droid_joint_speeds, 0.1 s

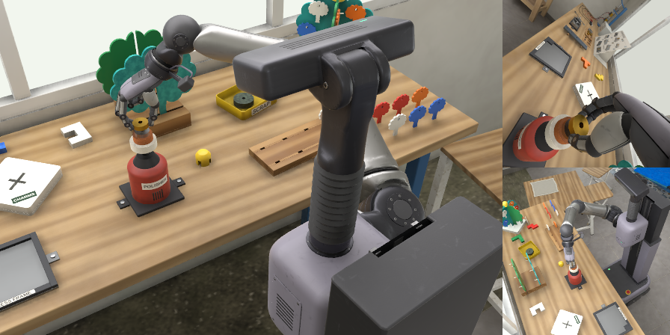R joints 118 22 87 74 -61 -68 -9, 528 65 192, 0 0 -100, 45 89 0, 23, tips 13 22 104, 20 58 105, 5 57 105, -8 36 47. Torso joints 605. Base. Camera -339 426 853, 61 -45 -65, -59 -81 0

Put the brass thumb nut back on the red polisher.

[0.00, 0.00, 0.00, 0.00, 0.00, 0.00, 0.00, 0.82, -0.014, -0.098, 0.027, 0.007, 0.052, 0.019, 0.001, 0.038, 0.017, 0.000, 0.000, 0.000, 0.000, 0.000, 0.000, 0.00]
